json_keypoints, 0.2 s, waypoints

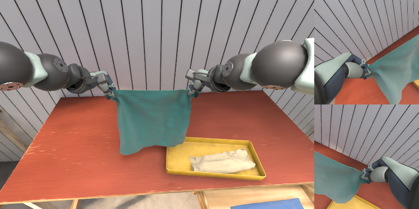R 516 -130 1245, 18 35 -92, 97 -21 11, 0, tips 14 38 105, 19 44 106, 4 34 103, -10 39 102. L 516 111 1245, 9 -37 -92, -99 2 -11, 0, tips 12 -40 104, 19 -42 106, 3 -40 106, -11 -38 102. Base. Head -3 42. Camera 139 -3 1541, 74 -4 -67, -5 -100 0
{"right": {"points": [494.0, -171.4, 1355.0, 505.9, -127.6, 1243.5, 525.3, -131.8, 1245.7], "thumb": [14.5, 37.6, 105.0], "index": [18.5, 43.6, 106.0], "middle": [3.8, 34.5, 103.2], "ring": [-10.4, 38.6, 102.5]}, "left": {"points": [504.9, 155.9, 1355.4, 506.3, 111.5, 1243.5, 526.1, 111.2, 1245.6], "thumb": [11.8, -39.8, 103.9], "index": [18.7, -42.3, 105.6], "middle": [3.2, -40.3, 105.9], "ring": [-10.7, -38.3, 102.4]}, "base": [0.0, 0.0, 0.000], "head": [-0.054, 0.733]}

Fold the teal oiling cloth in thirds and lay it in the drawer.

{"right": {"points": [493.7, -172.7, 1355.2, 505.6, -128.6, 1243.7, 525.4, -133.0, 1246.0], "thumb": [19.2, 78.3, 77.3], "index": [14.0, 15.6, 89.6], "middle": [5.5, 25.8, 97.2], "ring": [-10.4, 39.3, 102.4]}, "left": {"points": [504.7, 154.9, 1355.8, 506.1, 110.4, 1243.9, 526.0, 110.1, 1246.1], "thumb": [19.0, -76.6, 77.7], "index": [14.8, -17.3, 91.2], "middle": [4.5, -26.5, 97.5], "ring": [-10.7, -38.2, 102.4]}, "base": [-62.0, 0.2, -0.002], "head": [-0.055, 0.733]}
